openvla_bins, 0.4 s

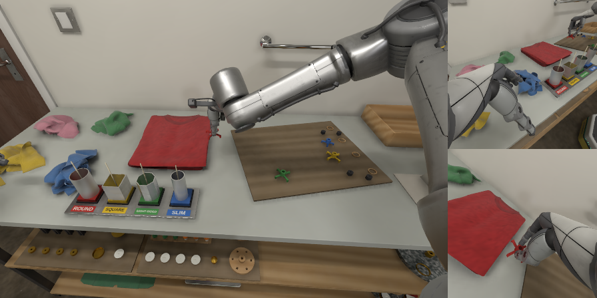R -35 -68 699, -8 73 68, -14 -69 71, 4, tips 16 35 134, 17 64 135, 7 47 70, -11 45 63. L -623 70 521, 48 76 45, -30 62 -73, 104, tips 9 10 133, 25 -112 135, 7 -113 135, -11 -113 131. Base. Head -15 40. Camera 536, 0 -77 -64

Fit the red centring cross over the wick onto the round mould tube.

59 140 96 128 109 112 0 128 128 128 128 128 128 128 128 128 128 128 128 128 128 128 128 128 128 255 128 128 128 128 128 128 128 128 128 128 128 128 128 128 128 128 128
